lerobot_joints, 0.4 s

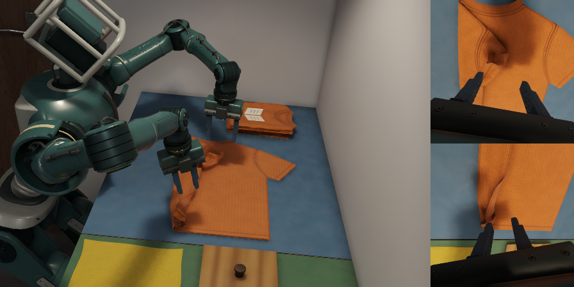R joints 134 38 -118 128 -73 66 -31, 367 -112 909, 21 8 -97, 90 38 22, 34. L joints 117 41 -108 104 110 -86 -40, 443 173 910, 0 0 -100, 99 -16 0, 69. Torso joints 247. Base. Camera 445 -1215 1708, -1 86 -51, 100 6 8
{"right_j1.pos": 134.0, "right_j2.pos": 37.7, "right_j3.pos": -117.7, "right_j4.pos": 127.7, "right_j5.pos": -73.1, "right_j6.pos": 65.7, "right_j7.pos": -31.4, "right_grip.pos": 31, "left_j1.pos": 117.4, "left_j2.pos": 41.3, "left_j3.pos": -107.7, "left_j4.pos": 104.0, "left_j5.pos": 109.7, "left_j6.pos": -86.2, "left_j7.pos": -40.4, "left_grip.pos": 63, "t1.pos": 247.5, "forward.pos": 0.0, "left.pos": 0.0, "turn_left.pos": 0.0}

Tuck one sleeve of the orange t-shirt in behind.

{"right_j1.pos": 135.8, "right_j2.pos": 34.9, "right_j3.pos": -119.7, "right_j4.pos": 134.0, "right_j5.pos": -79.7, "right_j6.pos": 62.9, "right_j7.pos": -10.4, "right_grip.pos": 31, "left_j1.pos": 115.6, "left_j2.pos": 42.6, "left_j3.pos": -107.4, "left_j4.pos": 107.6, "left_j5.pos": 107.7, "left_j6.pos": -84.8, "left_j7.pos": -49.5, "left_grip.pos": 63, "t1.pos": 246.3, "forward.pos": 0.0, "left.pos": 0.0, "turn_left.pos": 0.0}
